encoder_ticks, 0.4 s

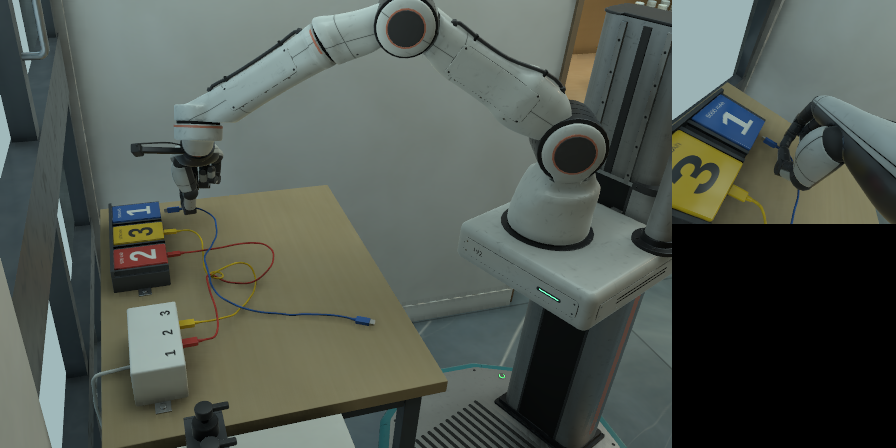R joints 43 52 74 -63 58 85, 515 -586 40, 2 -1 -100, -39 -92 0, 0, tips 25 58 155, 26 74 158, 10 65 89, -15 61 79, -31 59 72. Torso joints 526. Base. Camera 1056 572 773, -55 -66 -52, -78 62 4
2538,2634,2886,1333,2712,3011,0,25,58,155,26,74,158,10,65,89,-15,61,79,-31,59,72,526,0,0,2048

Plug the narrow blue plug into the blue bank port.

2532,2644,2871,1324,2802,3095,0,25,69,149,28,63,152,10,65,89,-14,61,78,-31,59,72,526,0,0,2048
